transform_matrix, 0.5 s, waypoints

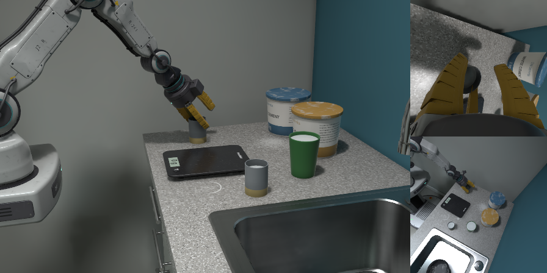R 581 244 68, 56 26 -79, 71 34 62, 60. Camera 330 -1017 477, 19 92 -34, 98 -21 -3
matrix: -0.425 0.712 0.559 0.581 0.905 0.337 0.260 0.244 -0.004 0.616 -0.788 0.068; gripper: 0.060

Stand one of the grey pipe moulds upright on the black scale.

matrix: -0.425 0.712 0.559 0.582 0.905 0.337 0.260 0.244 -0.003 0.616 -0.787 0.087; gripper: 0.045
